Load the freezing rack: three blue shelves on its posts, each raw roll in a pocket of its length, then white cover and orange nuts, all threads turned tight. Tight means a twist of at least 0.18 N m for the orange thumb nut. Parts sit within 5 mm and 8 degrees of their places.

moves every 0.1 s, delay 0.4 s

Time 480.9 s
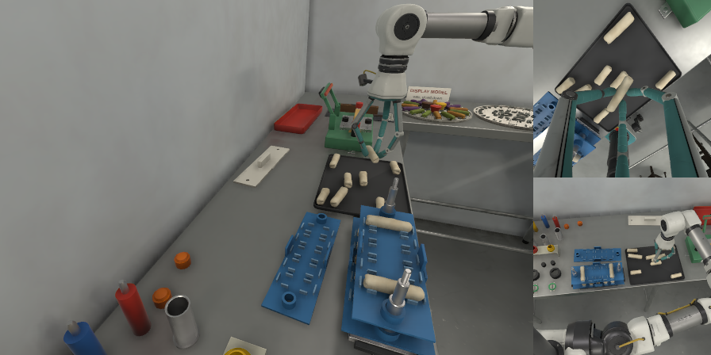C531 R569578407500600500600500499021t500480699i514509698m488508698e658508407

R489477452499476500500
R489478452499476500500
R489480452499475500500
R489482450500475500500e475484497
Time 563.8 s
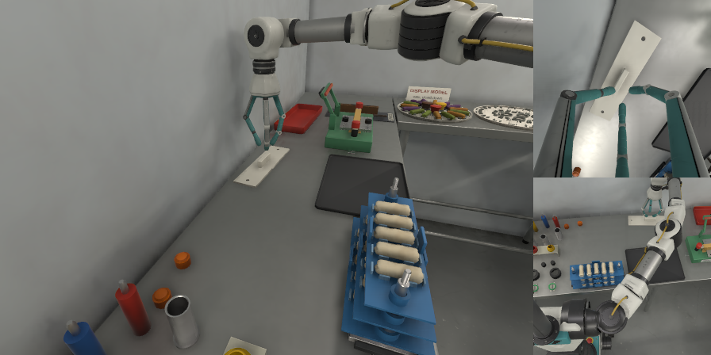C531 R497585437500600499590499457032t500478699i519511699m481512700e578508397

hold
hold
hold
R502498498
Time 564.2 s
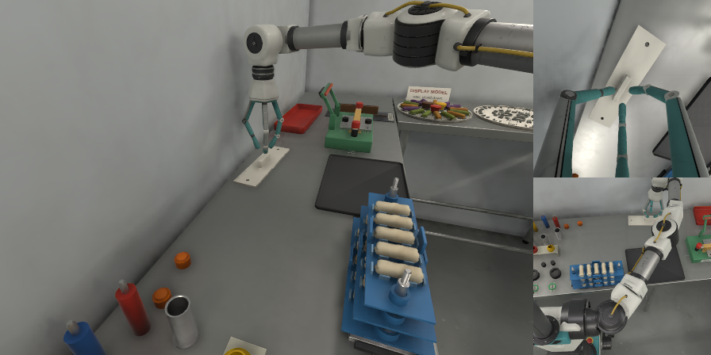C531 R497588439500600500591500458032t500478699i519511699m481512700e577510397

hold
R503498498
hold
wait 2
R501503497
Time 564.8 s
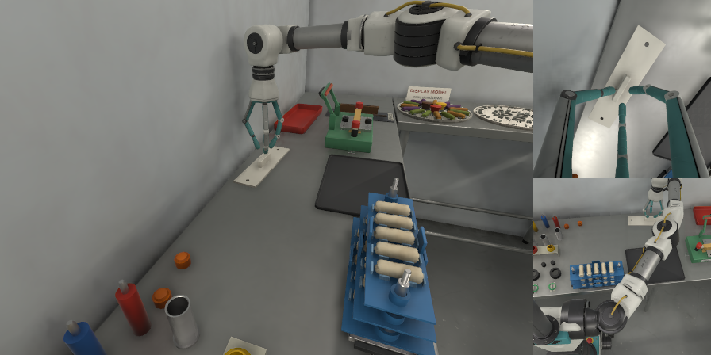C531 R497588439500600500591500458032t500478699i519511699m481512700e577510397

R500508497
R500517497
R500523498
R501523498
R501518498
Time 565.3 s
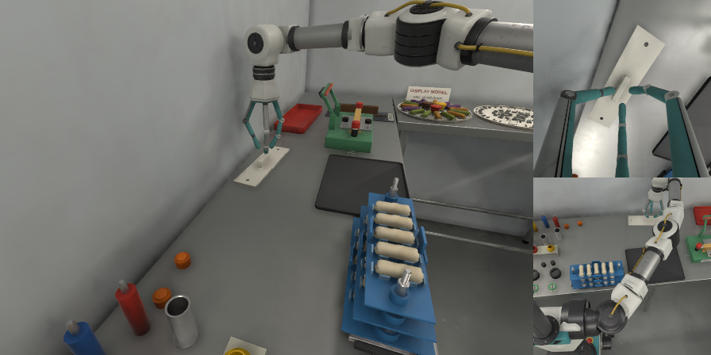C531 R497588439500600500591500458032t500478699i519511699m481512700e578510397

R501509498
hold
hold
Rt500502500i499499501m503498500
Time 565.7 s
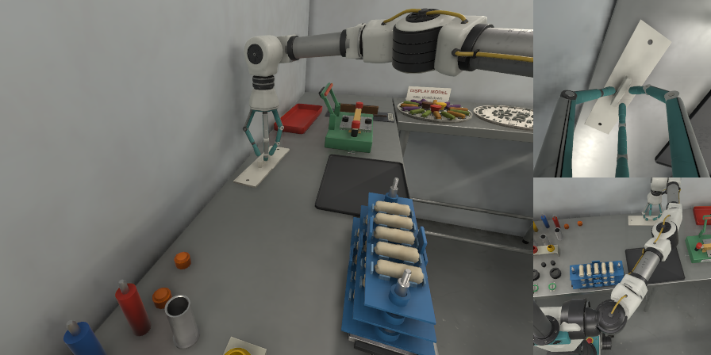C531 R497595439500600500591500458032t500478699i519511699m481512700e577513397

Rt500508500i494497501m507495500
Rt500501500i498499500m502498499
Rt500506498i492496497m508495497
Rt500510497i487493495m513492495
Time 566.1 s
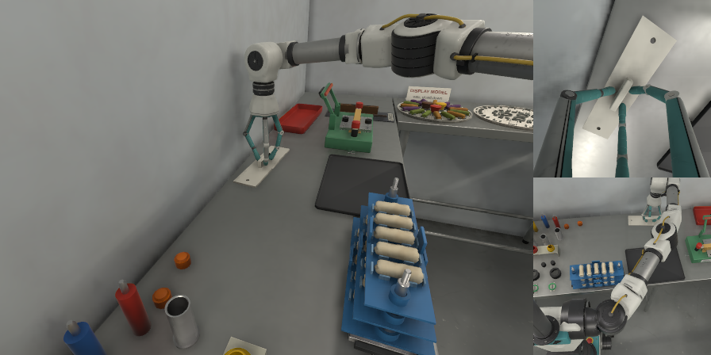C531 R497598439500600500591500458032t500478699i519511699m481512700e577515397

Rt500512497i486492496m514492496
Rt500511497i492493497m509493497
R502493498t500511496i497493498m505492497
R502486498m503492498
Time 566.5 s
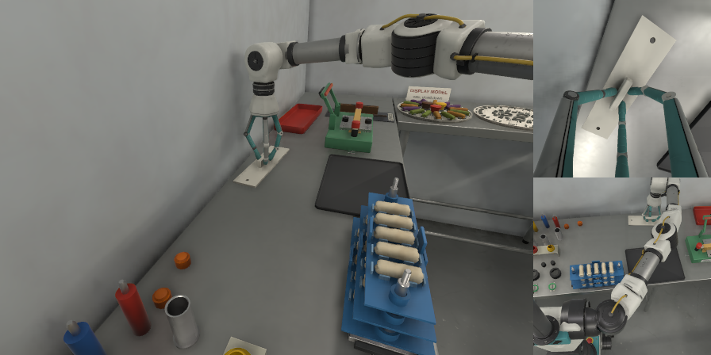C531 R497598439500600500591500458021t500482699i515508699m486508699e577515397

R503475495t500511497i498492498m503491498
R505467488
R512464475500499500500t500510497i494494497m507493497
R519466461
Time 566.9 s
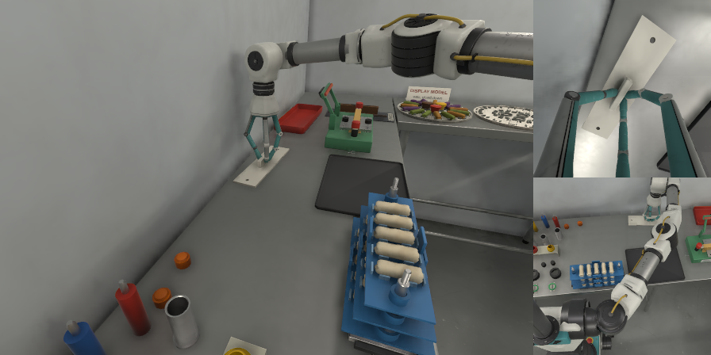C531 R497598439500600500591500458010t500485699i507507697m493507697e577514397

R525469449500499499500
R528472443500499499500e542478513
R529474440500498499500
R529476439
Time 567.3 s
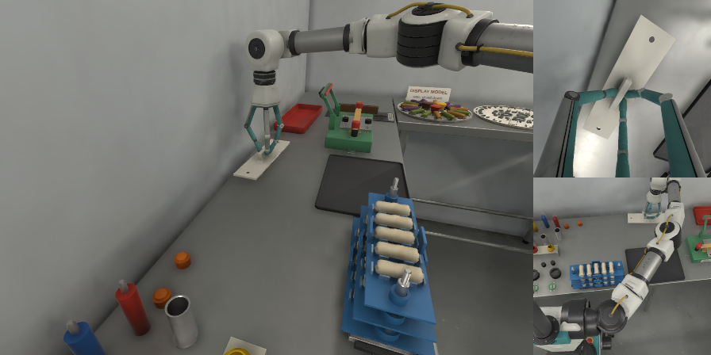C531 R498589436500600500591500458010t500484699i507506697m494506697e581509399

R529477438499498500500
R529478438499498500500i495494498m505493497
R529478438
R529478438499498499500
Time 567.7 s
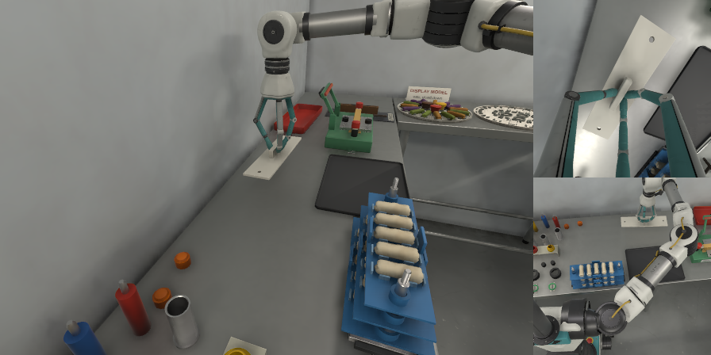C531 R507580419500600501591500459010t500484699i507507697m494507697e596501405

R529478438499498499500e517491501
R529479439499498499500e515489500
R529480439499498499500
R529480438499498499500m504492497
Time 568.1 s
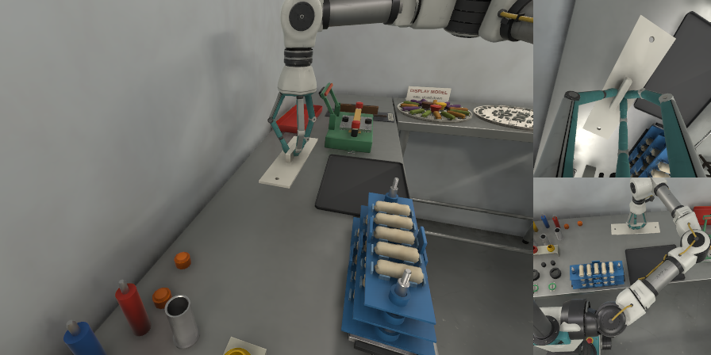C531 R517573399499600501592501461010t500484699i507506697m494507697e606497407

R529480438
R530481438500498500500
R530482438499498500500
R530483438499498500500i495494497m506494497e496488495
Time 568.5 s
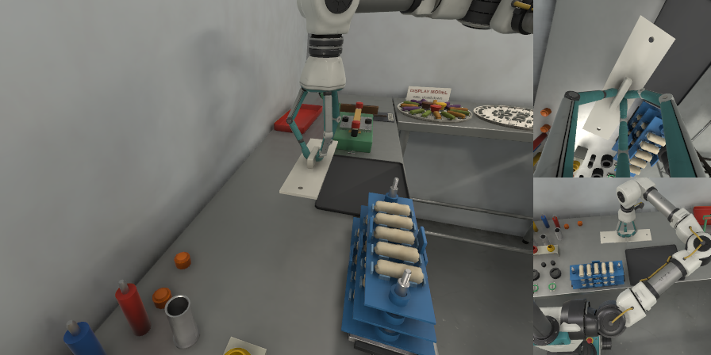C531 R527566379500600501593501463010t500484699i507506697m494507697e612493407

R529485437499498499500e492484494
R529487437
R528492441500498499500
R525497449
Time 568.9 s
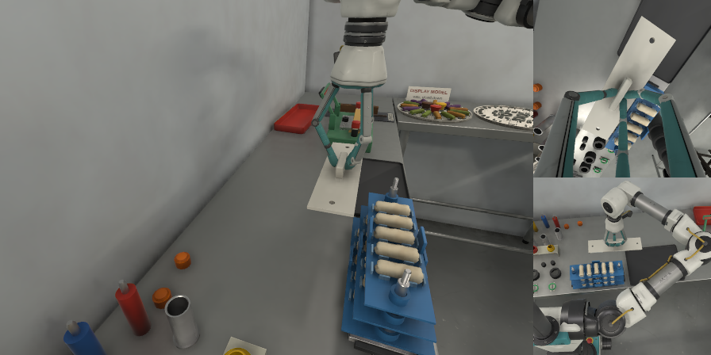C531 R537560359499600501594501465010t500484699i506506697m494506697e612490406

R518503463
R511507476499500500500
hold
R502503495
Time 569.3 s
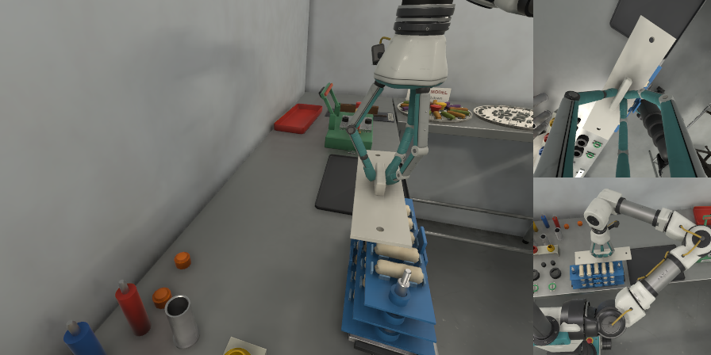C531 R547556339500600501595500467010t500484699i506506697m494507697e607484403

hold
hold
hold
hold
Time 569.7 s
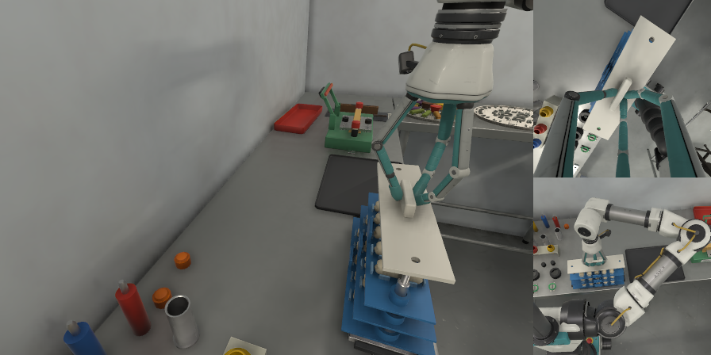C531 R552558329500600500595500468010t500484699i506506697m494507697e603482401

hold
R500499499m505493497
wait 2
R500500499501500501500
R499502499501501503500
R499503498502502504500
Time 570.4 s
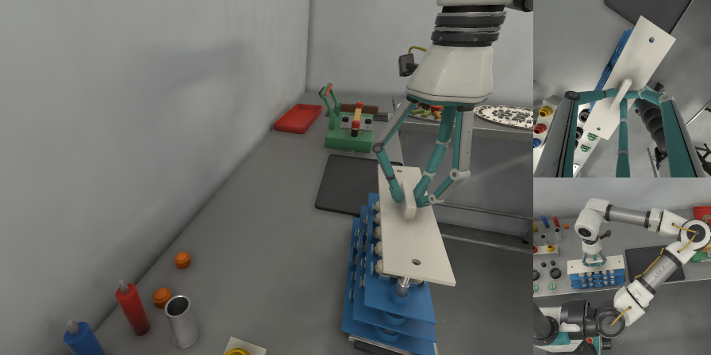C531 R552559329500600500595500468010t500484699i506506697m494506697e603482401

R500504498
R500504498
R500505498
R500505499
R501505499
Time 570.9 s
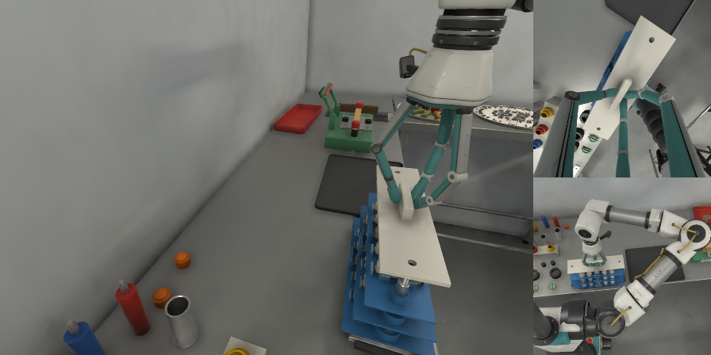C531 R552560330498600501594502467010t500484699i506506697m494506697e603482401

R501505499e504502502
R501505498
R500505498i495495498m504492498
R500505498
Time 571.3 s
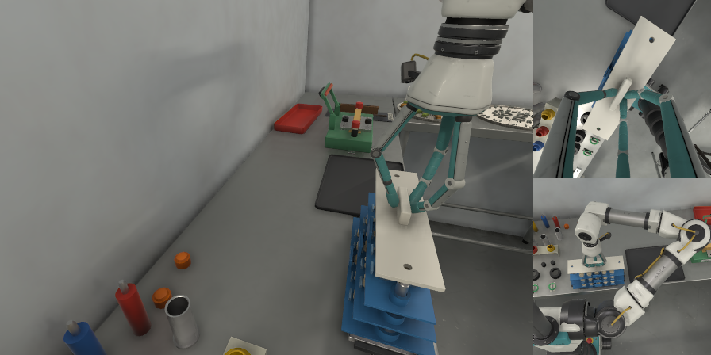C531 R551562330497600502594504466010t500484699i506506697m494506697e603483402

R500505499
R501505499
R501505499
R500505499
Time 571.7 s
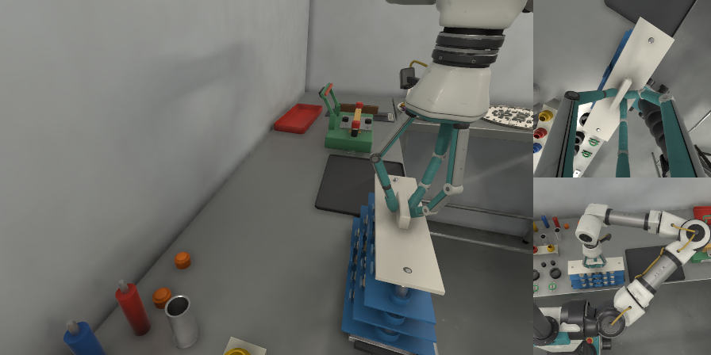C531 R551564330497600502594504466010t500484699i506506697m494506697e603483401

R500503498
hold
hold
R500499499
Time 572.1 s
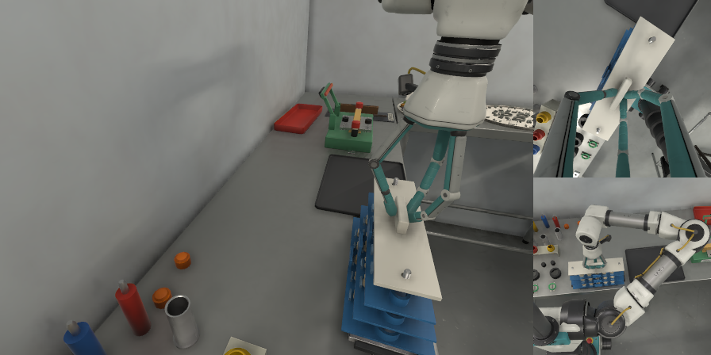C531 R552566330497600502594504466010t500484699i506507697m494506697e602484402

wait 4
Ri496494498m505491497
hold
hold
hold
Rt500505499i498497499m502496499
R500501499t500499500i501500500m499500500
Rm499500500
Rt500498500i502501500m498500500
Rt500498500i502501500m498500500
Rt500497500i504501500m497501500
Ri504501500m496501500
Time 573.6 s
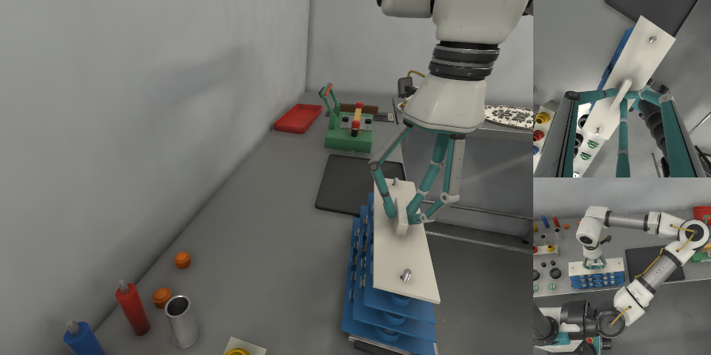C531 R551566330497600502594504466011t500484699i506507697m494507697e602484402

Rt500500499i502501500m496501500
Rt500501500m498500500
hold
Rt500500501i503501501m497501501
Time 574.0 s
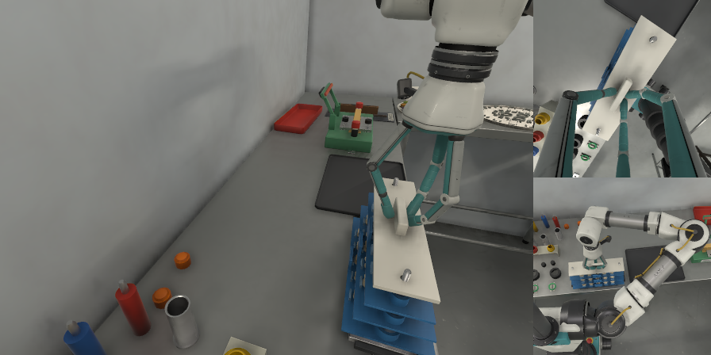C531 R551567330497600502594504466017t500480699i509509697m491509697e602484402

hold
R500496498t500499500i504501501m497501501
R501490498i503500501m497500501
R499482500t500494500i508502501m493503501
R496474503m493503501
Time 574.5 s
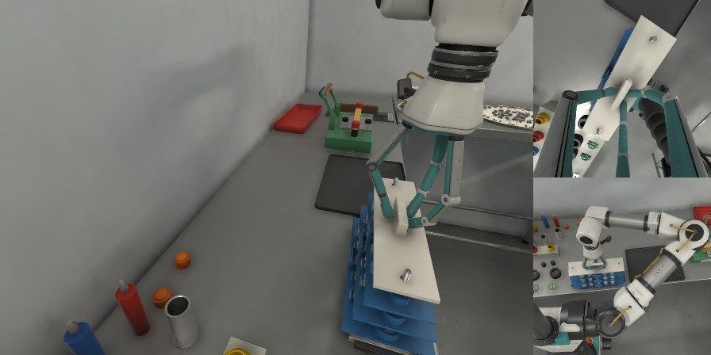C531 R551567330497600502594504466021t500481699i512510698m487510698e602484402

R487472512500503500500
R475475522500508500500i502501500
R464480533499514500500m499500500e506501501
R457485540499517500500m499500500e502501500
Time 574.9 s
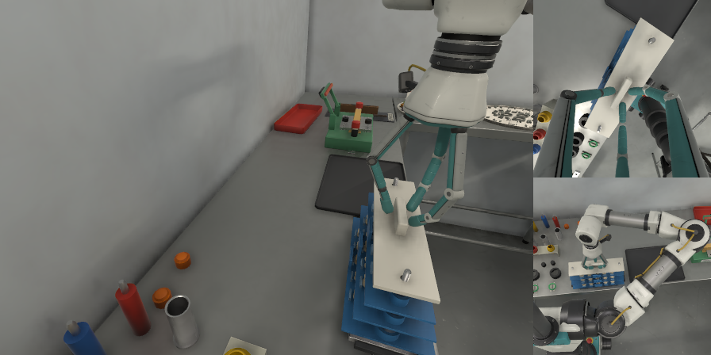C531 R551564330496600502594504466032t500477699i519511699m482512699e602483402

R453489543500518500500
R453492544500519500500
R455495542500518500500
R459497539500515500500
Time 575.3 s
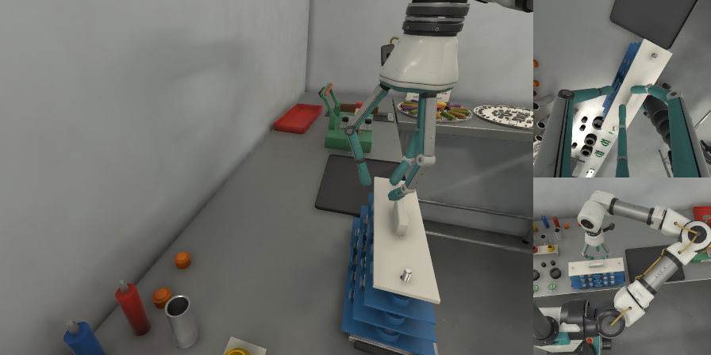C531 R542556338497600501590503457038t500474699i522513699m478513699e604482402

R468501530501511501500
R478504520501506501500
R488504510
hold
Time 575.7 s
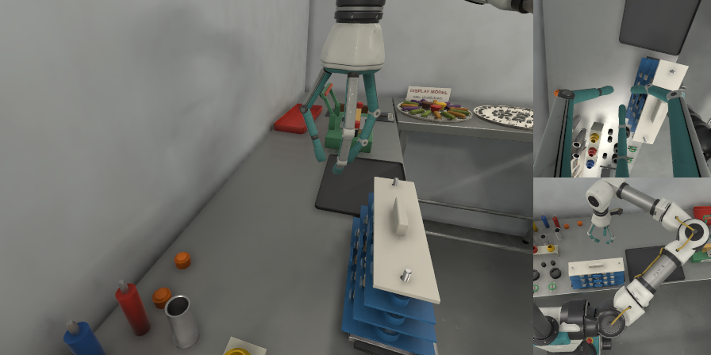C531 R527553352498600500579502439038t500474699i522513699m478513700e602483401

R499500500
hold
hold
B500501500
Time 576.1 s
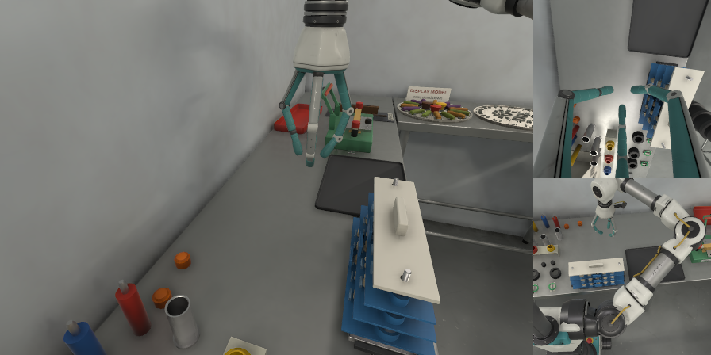C531 R519555359498600501575502433038t500474699i522513699m478513700e599484401

B498507500
B495519500
B492533500
B490545500
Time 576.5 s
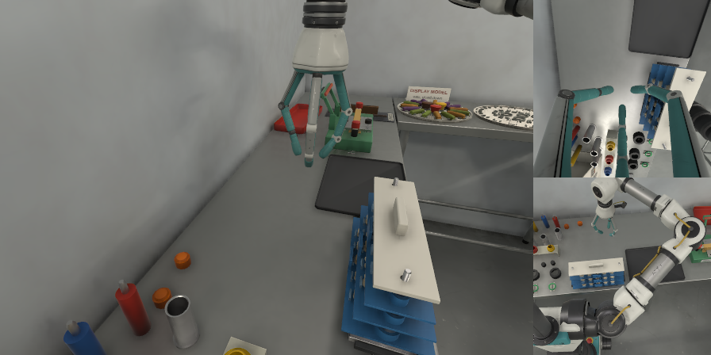C531 R519555359497600501575503433038t500474699i522513699m478513700e598484401

B488555500
B486561499
B485564499
B485564500
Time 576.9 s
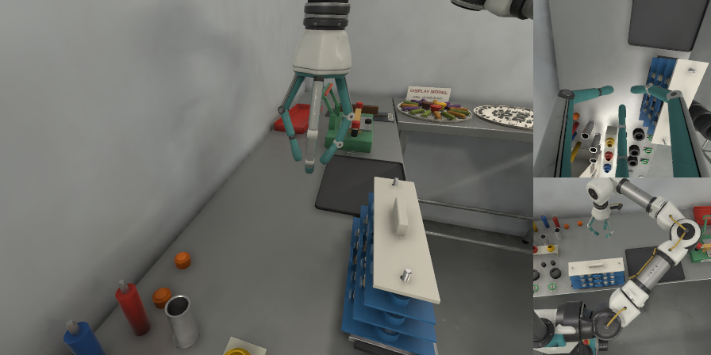C531 R518555352497600501574503433038t500474699i522513699m478513700e597484394

B485562500
B486558500
B488551500
B491541500
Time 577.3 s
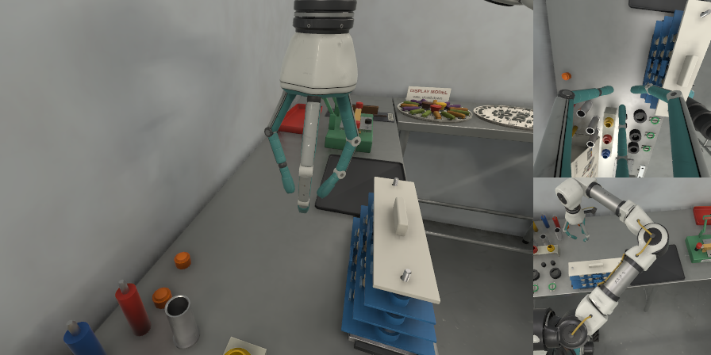C531 R512555324497600502575503433038t500474699i522513699m478513700e591484369

B494529500
B497516500
hold
hold
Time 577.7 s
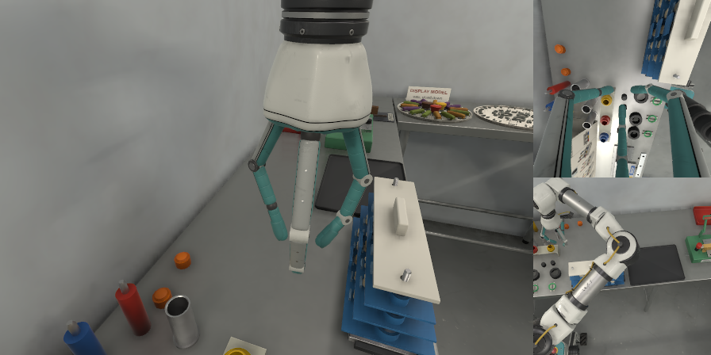C531 R508555301497600502575503433038t500474699i522513699m478513700e589484345

hold
hold
hold
hold
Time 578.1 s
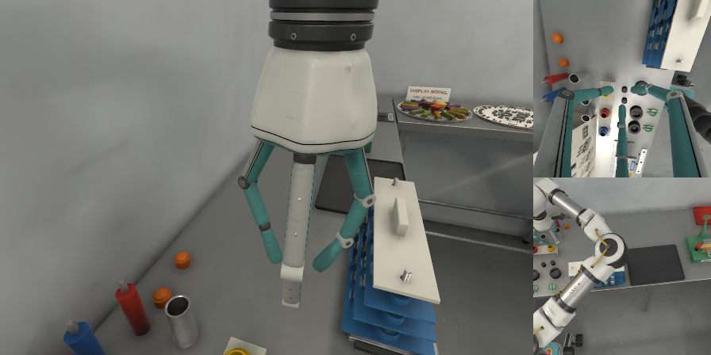C531 R507555295498600502574503433038t500474699i522513699m478513700e588485338

hold
hold
hold
hold
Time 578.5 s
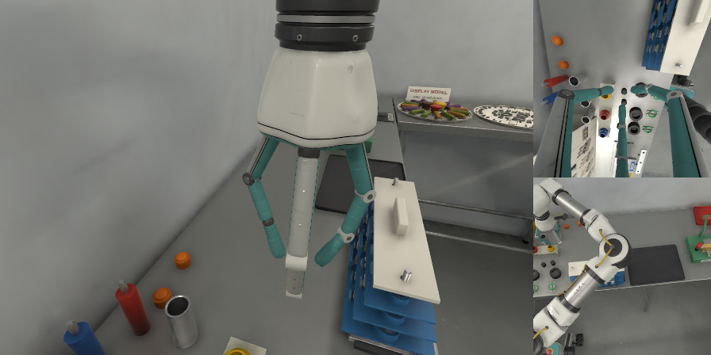C531 R507555297497600501574503433038t500474699i522513699m478513700e588485338

R497497502
R493497506
R484502514500502500500
R475509522500504500500
R466517531500508500500
